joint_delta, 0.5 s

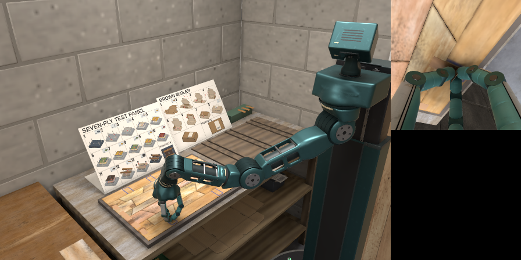R joints 31 60 53 -28 -93 -128, 568 -336 38, 0 11 -99, -1 99 11, 3, tips 0 -10 151, 9 5 151, -8 4 151. Torso joints 515. Base. Camera 1144 458 867, -60 -67 -44, -73 68 -3

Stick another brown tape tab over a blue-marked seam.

R499500490499507504535t500480502i512507501m480511501 B500500500
